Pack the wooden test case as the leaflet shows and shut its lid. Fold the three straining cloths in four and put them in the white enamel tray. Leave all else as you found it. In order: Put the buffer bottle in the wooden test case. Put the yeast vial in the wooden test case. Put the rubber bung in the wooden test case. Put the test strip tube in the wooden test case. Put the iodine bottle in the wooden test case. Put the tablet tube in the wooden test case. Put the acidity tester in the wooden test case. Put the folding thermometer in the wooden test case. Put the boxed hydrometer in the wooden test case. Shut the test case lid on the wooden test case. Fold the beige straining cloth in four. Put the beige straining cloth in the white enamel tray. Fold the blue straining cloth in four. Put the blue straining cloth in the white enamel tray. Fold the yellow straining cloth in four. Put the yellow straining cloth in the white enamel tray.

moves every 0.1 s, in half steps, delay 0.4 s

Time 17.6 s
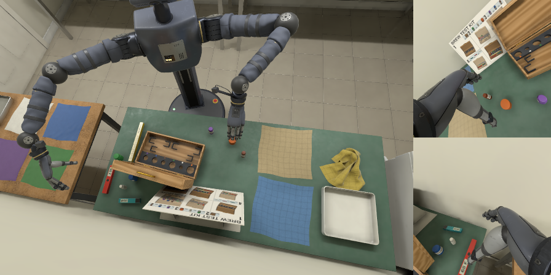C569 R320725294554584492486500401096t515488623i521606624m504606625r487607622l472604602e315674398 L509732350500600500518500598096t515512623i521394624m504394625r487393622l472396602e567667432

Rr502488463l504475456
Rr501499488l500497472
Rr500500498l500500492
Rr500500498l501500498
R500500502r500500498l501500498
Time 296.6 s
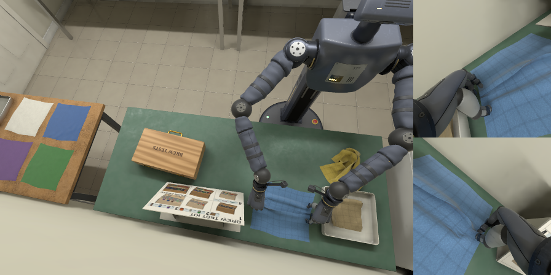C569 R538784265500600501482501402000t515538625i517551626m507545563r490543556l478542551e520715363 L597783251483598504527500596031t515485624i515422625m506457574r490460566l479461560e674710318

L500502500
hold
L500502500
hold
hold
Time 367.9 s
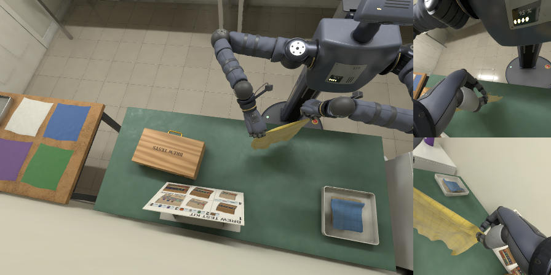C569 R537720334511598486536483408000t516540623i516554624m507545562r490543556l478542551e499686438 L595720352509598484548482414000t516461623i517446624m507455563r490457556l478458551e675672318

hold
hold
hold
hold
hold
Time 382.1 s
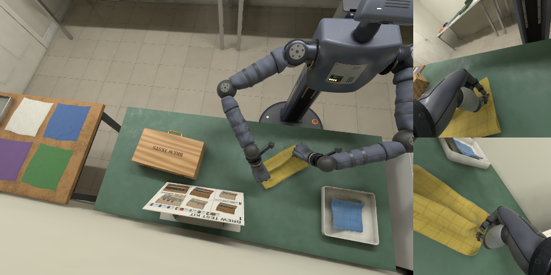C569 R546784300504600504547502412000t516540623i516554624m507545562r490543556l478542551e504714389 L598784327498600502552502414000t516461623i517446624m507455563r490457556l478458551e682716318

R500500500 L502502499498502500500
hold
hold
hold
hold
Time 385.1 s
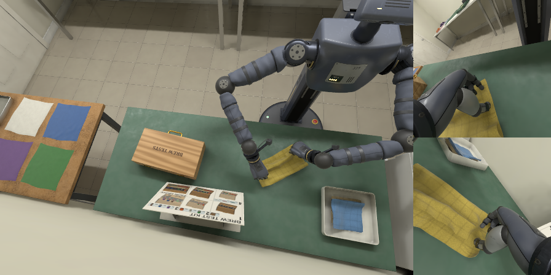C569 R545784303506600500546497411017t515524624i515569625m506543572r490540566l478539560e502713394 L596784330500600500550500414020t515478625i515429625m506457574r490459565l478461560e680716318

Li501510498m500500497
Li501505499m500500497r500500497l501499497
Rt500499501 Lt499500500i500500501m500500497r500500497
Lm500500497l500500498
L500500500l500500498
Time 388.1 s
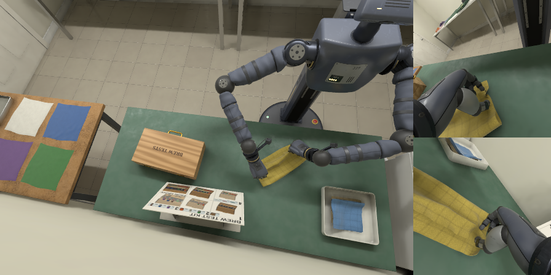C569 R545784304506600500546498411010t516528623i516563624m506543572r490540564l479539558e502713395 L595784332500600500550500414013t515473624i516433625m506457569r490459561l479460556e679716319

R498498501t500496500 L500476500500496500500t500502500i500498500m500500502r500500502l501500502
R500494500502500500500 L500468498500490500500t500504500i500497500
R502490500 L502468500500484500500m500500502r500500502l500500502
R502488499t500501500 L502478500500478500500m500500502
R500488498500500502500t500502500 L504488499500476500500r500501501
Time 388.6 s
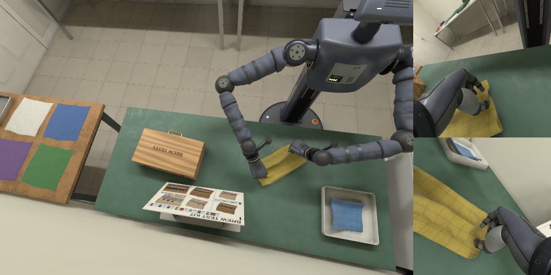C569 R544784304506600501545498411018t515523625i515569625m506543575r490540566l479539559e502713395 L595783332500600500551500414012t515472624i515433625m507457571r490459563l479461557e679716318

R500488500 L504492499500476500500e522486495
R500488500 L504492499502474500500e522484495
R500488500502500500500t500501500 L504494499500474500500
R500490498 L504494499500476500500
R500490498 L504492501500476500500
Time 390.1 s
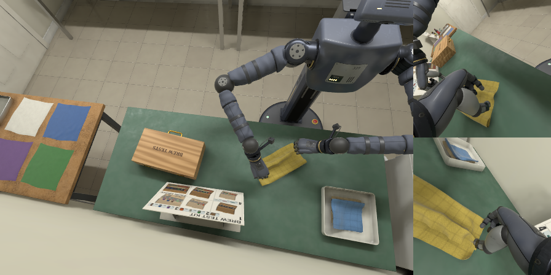C569 R544776303504600504543502410018t515524625i515569625m506543575r490540566l479539559e501710394 L598773332500600500593500464017t515476624i515430625m507457574r490460566l479461560e695702315

R501492496502504500500 L504494499500474500500
R501492496502504500500 L504492499500474500500e504498501
R501490496501504502500 L502492500500474500500
R499490496501504502500 L504494499500474500500
R499492494502502500500 L504494501500476500500
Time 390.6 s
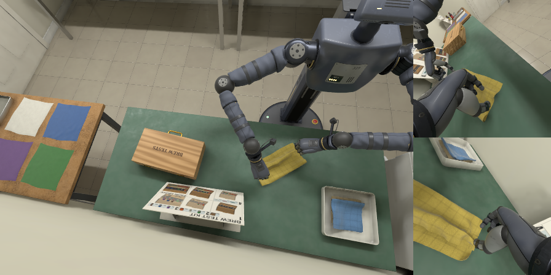C569 R544773302503600506541504409018t515524625i515569625m506543575r490540566l479539559e502710393 L599771332500600499599500487017t515476624i515430625m507457574r490460566l479461560e697699315

R499492494502504500500 L504494499500476500500
R501490496502504500500 L504494499500474500500
R501490496502504500500 L504492501500474500500
R501492496 L504492501500476500500
R499492496501502502500 L502494500500478500500
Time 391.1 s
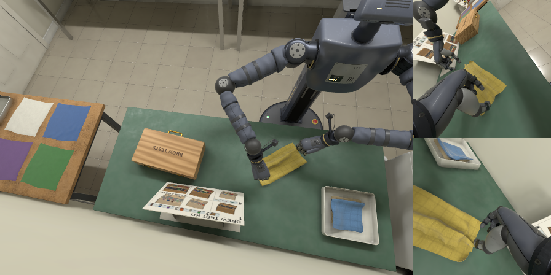C569 R544771300503600508537506407018t515524625i515569625m506543575r490540566l479539559e502709391 L600769331500600499599500512017t515476624i515430625m507457574r490460566l479461560e699701315

R501492496501502502500 L502496500500480500500
R501494496502502500500 L502496500500484500500
R500496498502502500500 L502496500500488500500
hold
hold
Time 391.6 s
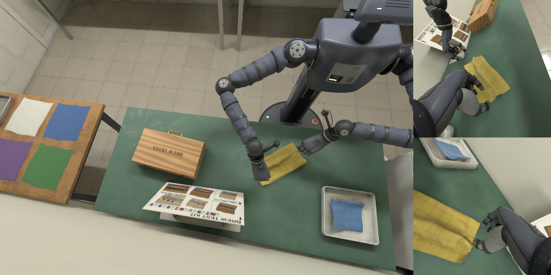C569 R544769299502600509534508406018t515524625i515569625m506543575r490540566l479539559e502709390 L601767331500600500594500534017t515476624i515430625m507457574r490460566l479461560e700705316

hold
R501500504499506498500t500493500i500507500 L495502495502500500500t500507500i500493500e494494499
R502500507499512498500t500485500i500516500 L491502487504500501500t500516500i500485500
R504502509497518495500t500478500i500522500 L484502482506500501500t500523500i500478500
R506504510497522495500t500475500i500525500 L479504478506502501500t500525500i500476499
R503504511497524495500t500479498i500520498 L479504476505502503500t500519499i500482498
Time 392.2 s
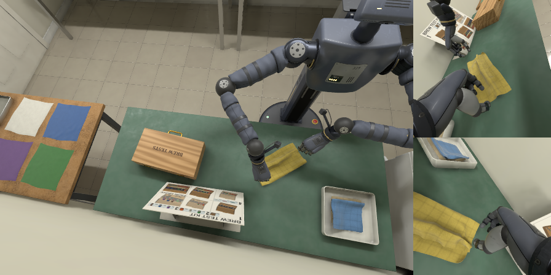C569 R544768299501599510533509406018t515524625i515569625m506543575r490540566l479539559e502709389 L601767331500600500591500541017t515476624i515430625m507457574r490460566l479461560e700707316

R503502511495526495500t500488498i500510498 L479504476505502503500i500490499
R505502512495524495500 L479504476505502503500
R505502512497524495500 L477504476507500504500
R505504512497524495500 L477506476508500502500
R505504512497524495500 L479504476506502501500
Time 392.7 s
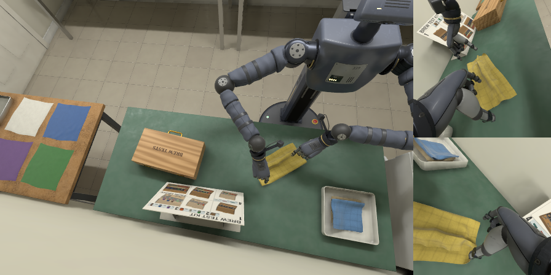C569 R545769301507600507516506402064t515493625i515602625m506543575r490540566l479539559e501709393 L596768326498600505592500540063t515506624i515400625m507457575r490460566l479461560e697706316

R505504512497524495500 L479504476505502503500
R505504512495524495500 L478504474507500504500e482500500
R505504514495524495500 L477504476507500504500e482498500
R505502512497524495500 L479504476505502503500
R505504512497524495500 L479506476505502503500
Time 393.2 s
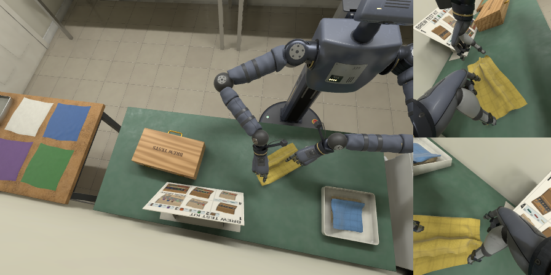C569 R547770304513599501493502400069t515489623i515602625m506543575r490540566l479539559e500710397 L590769320496599511592499539068t515509623i515396624m507457575r490460566l479461560e693706316

R507504512497524495500 L479504476505500503500
R505504512497526495500 L480504474506500501500
R505504512497526495500 L479504476506502501500
R505504512495524495500e502506499 L479504476505502503500
R505504512495524495500e500504500 L477504476507500504500
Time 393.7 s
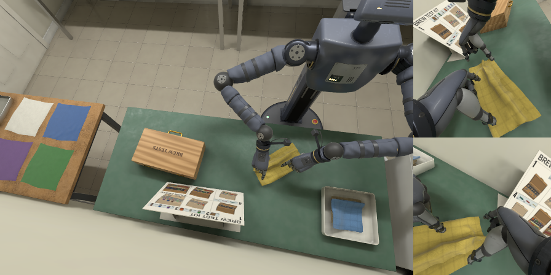C569 R549770307517598493470499405069t515489623i515602625m506543575r490540566l479539559e500711399 L583771313494598518593499538068t515509623i515396624m507457575r490460566l479461560e688707316

R507502512497524495500 L479506476507500504500
R507504514497524495500 L479506476505502503500
R507504512497524495500 L479506476506502501500
R505504512497524495500 L477504476506500501500
R505504512497524495500 L477504476505500503500
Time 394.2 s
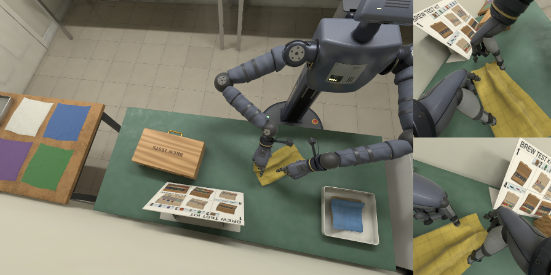C569 R550771310520597485448497415069t515489623i515602625m506543575r490540566l479539559e501713399 L577772307491597524593499537068t515509623i515396624m507457575r490460566l479461560e682710317

R505504512497524495500 L479504476505502503500
R507504512497524495500 L479506476505502503500
R507504512497524497500 L480508479505500503500
R507504512497524497500 L483512484506500501500
R507504512495524495500 L486514488504500501500
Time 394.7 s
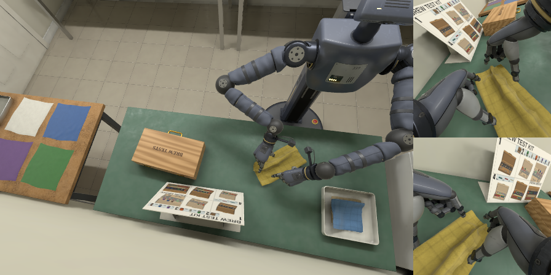C569 R552772313520595477429498429069t515489623i515602625m506543575r490540566l479539559e502717398 L571773300490595530593499536068t515509623i515396624m507457575r490460566l479461560e673715319

R506508510497522495500 L489522495
R507516506497520495500 L493526502
R506528499499512498500e511516488 L495524505
R505536495 L497524503
R503534495 L499520504
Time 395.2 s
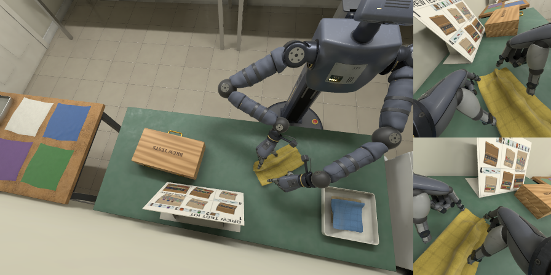C569 R553773316518593469415499448069t515489623i515602625m506543575r490540566l479539559e505723396 L566776295488593535594499535068t515509623i515396624m507457575r490460566l479461560e663718323

R505528497 L499512504
R502514499 L500506502
hold
R500500500
hold
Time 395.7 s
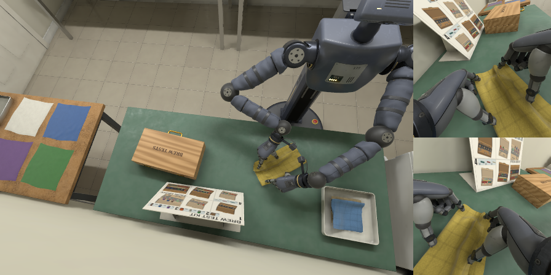C569 R555781316517593467410500456069t515489623i515602625m506543575r490540566l479539559e508728394 L565783296488593535594499535068t515509623i515396624m507457575r490460566l479461560e660721326

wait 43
R500502498 L500502502500500502500
R500506498498500501500 L500504502
R500506498497500503500 L500504500499500504500
R500506498 L500502502
R502504499500500502500 L500502502
hold
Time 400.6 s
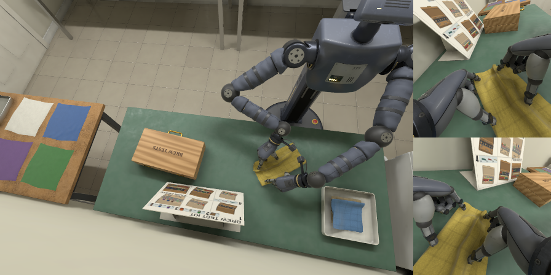C569 R555783316517593467410500456069t515489623i515602625m506543575r490540566l479539559e508729394 L564784297487593535594500535068t515510623i515396624m507457575r490460566l479461560e660722326

hold
hold
hold
L500500500
R500502500 L500502500
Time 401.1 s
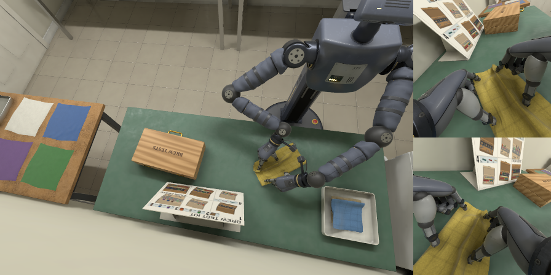C569 R555784315515593465410498456069t515489623i515602625m506543575r490540566l479539559e509730394 L564784297486593535594501535068t515510623i515396624m507457575r490460566l479461560e661723326

L500504502
R500502498 L500506502
R500502498 L500504502
R500502500
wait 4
L500504500
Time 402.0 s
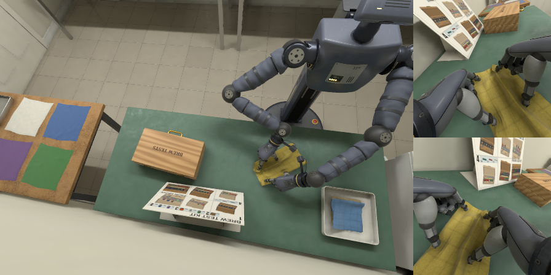C569 R555785315515593465410498456070t515488623i515602625m506543575r490540566l479539559e509730394 L564785297486593535594501535069t515510623i515396624m507457575r490460566l479461560e660723327

R500502498t499501500
L500506502t499499500
Lt499498500
R500502500 L502504500t499497500
Lt499496500
Lt499496501
hold
R498502501
R496502507t499502500
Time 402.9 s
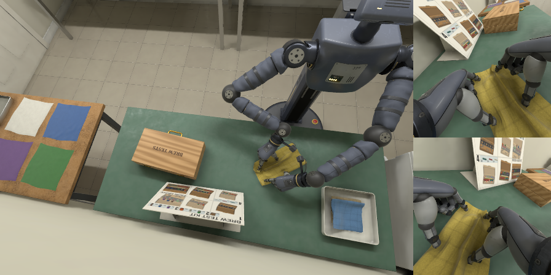C569 R555785315515593465410498456070t515488623i515602625m506543575r490540566l479539559e509730394 L564785297486593535594501535068t516509623i515396624m507457575r490460566l479461560e660724327

R496502509
R496502509 L500504500500500502500
R496502509t498502500 Lt498497500
R494502509t498503500
R494502509t498503500
R494502509t497502500
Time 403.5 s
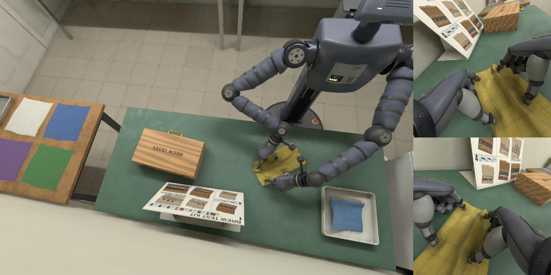C569 R555785316515593465410498456069t516489623i515602625m506543575r490540566l479539559e509730395 L564785297486593535594501535067t516508623i515396624m507457575r490460566l479461560e660723327

R494502509t497502500
R496502507
R497502505t496501500
Rt496501500 Lt497498500
hold
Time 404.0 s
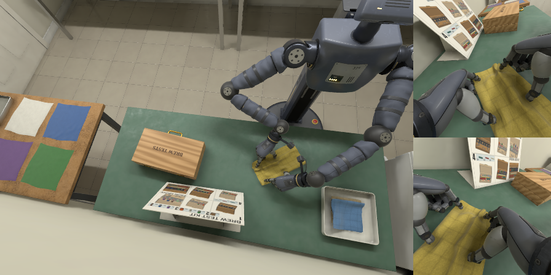C569 R553785319515593465410498456066t517492623i515603625m506543575r490540566l479539559e507728397 L564785297486593535594501535066t516507623i515396624m507457575r490460566l479461560e660724327

hold
hold
hold
Rt496501500
hold
hold
Lt496498500
hold
hold
Rt496501500
hold
hold
hold
hold
hold
hold
hold
hold
hold
hold
Lt496498500
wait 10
R498502500500502500500
R498502501500504500500
R498504501500504502500
R500504502500504502500
R500504502502504500500
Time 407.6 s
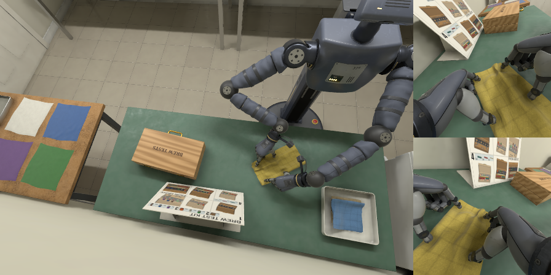C569 R553785320515593465410498456065t516493623i515603625m506543575r490540566l479539559e507728398 L564785298486593535594501535066t516507623i515396624m507457575r490460566l479461560e660724327

R498504501502504500500t498500500 Lt496498500
R498504501500506500500
hold
R500502502500504500500i500502499
Ri500503499
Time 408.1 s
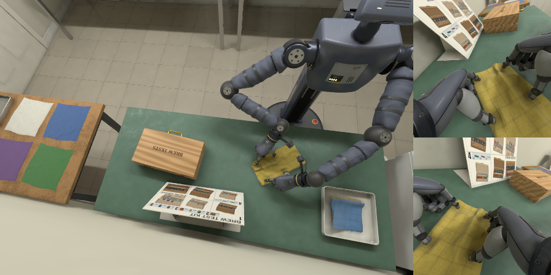C569 R553785321514593465409499460065t515493623i515603625m506543575r490540566l479539559e507729398 L564785298486593535594501535066t515507623i515396624m507457575r490460566l479461560e660724327

R500504500
hold
Rt499500500
Ri500499500
hold
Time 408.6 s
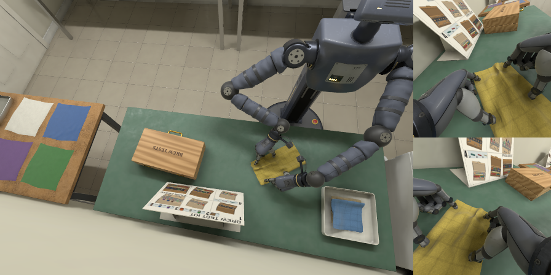C569 R552785321513593465407499463065t515493623i515603625m506543575r490540566l479539559e508729398 L564785298486593535594501535066t515507623i515396624m507457575r490460566l479461560e660724327

hold
hold
hold
hold
hold
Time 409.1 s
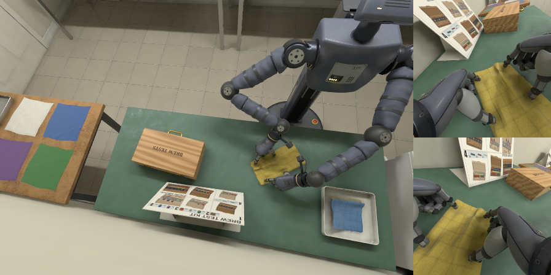C569 R552785321514593465407500463066t515493623i515604624m506543575r490540566l479539559e508729398 L564785298486593535594501535066t515507623i515396624m507457575r490460566l479461560e660724327

Rt499500500
hold
hold
hold
hold
hold
hold
hold
hold
hold
Rt499500500
L500506498
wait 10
Lt497498500
hold
hold
hold
hold
hold
hold
hold
hold
hold
R500492498500500502500 L502494499
R502480500501498504500 L502484499
R504472501499496504500t500498500 L502476499t499501500
R504474501500496502500t500496500 L504474501t502504500
R502484500 L504482501
hold
hold
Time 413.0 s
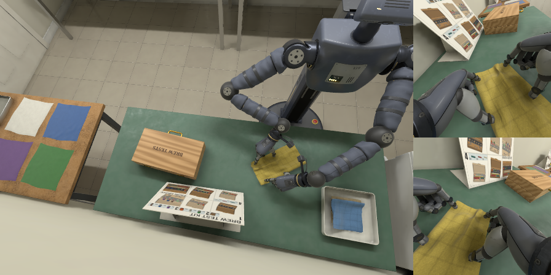C569 R552782321512593465407498462066t515493623i515604624m506543575r490540566l479539559e508729397 L564783297486593535594501535064t513506623i515396624m507457575r490460566l479461560e661723326

hold
hold
R507498504500496500500t500505501i499489502 L507498506t500491501i500508501
R517498506500494500500t500512501i499483502 L514496510t500484501i500515501
R525496508500494500500t500513501i500486501 L521494513i500513501
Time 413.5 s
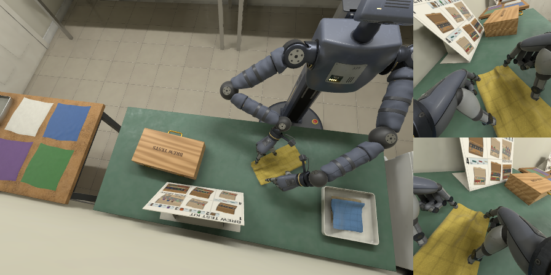C569 R553780321512593465408498461070t515489623i515604624m506543575r490540566l479539559e507728397 L565780297486593535594502535068t515510623i515396624m507457575r490460566l479461560e663722325

R531494510500492502500t500511500i500496500e505504489 L527494517498498500500t500495501i500504501m500500499r500500499l500500499
R533494510500490502500t500503500i500499500 L530494520t500498500i500502500m500499500r500499500l500501500
R533496510502490500500t500503500 L528496519t500495500i500502500l500500499
R529504509502492500500t500502500i500496500m500500499 L523502516500498500500t500490500i500507500m500500498r500500498l500500498
R523514506500492500500i500499500 L519512515500496500500t501489500i501508500m500500497r500500497l501500497e526496494
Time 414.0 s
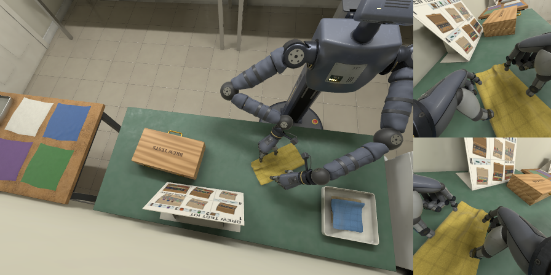C569 R557779323514593466410498457049t515502625i515588626m506543575r490540566l479539559e508728397 L568779300486593534594502535046t515495624i515411626m507457574r490460566l479461560e668722323

R516516504t500502500i500498500 L514516512t500502500i500498500m499500500r500500501l500500501
R508512502t501507500i501494500m500500498r500500498l500500498 L506512508t500508499i500495499l500500502
R504506501t500501500i501500500m500500501r500500501l501500500 Lm500500502
Rt500498500i500503500m500500501r500500501l500500501 Lt500504500
hold
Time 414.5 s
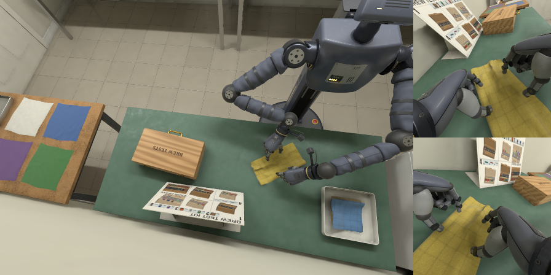C569 R564780325516593468414497450044t515506625i515587626m506543574r490540566l479539559e510731395 L575780304485593533593502537033t515485625i516418626m507456572r490460564l479461557e679721321

hold
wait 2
R499506498 L498506500500498498500
R497512495502500499500 L495512497500496498500
R497512495 L495514497498496500500
R499510496500500498500 L495512497
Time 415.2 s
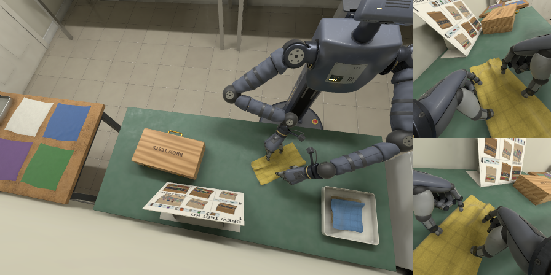C569 R565781325516593467414497450044t515506625i515587626m506543574r490540566l478539560e510732394 L575781305485593533593502537045t515494625i515412625m506456574r490459566l478461559e680721321

R500506498 L496506499500498498500
R500502500
L500500500500500500500
hold
hold
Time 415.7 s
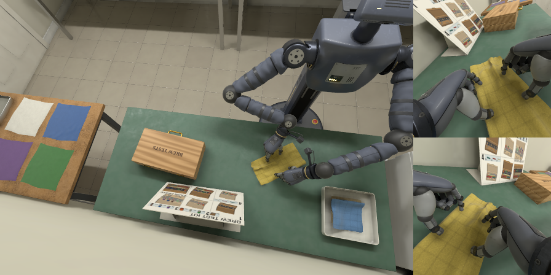C569 R565784324517593469414499450044t515506625i515587626m506543574r490540566l478539560e510732395 L574784304485593532592501540045t515494625i515412625m506456574r490459566l478461559e678722321

hold
R500502500 L500502502
L500504502
R502504499 L500504502
Rt500505500i500496500m500500499r500500499l500500499 L500506502
R500504498t500509500i500491500m500500497r500500497l501500497 L500506502
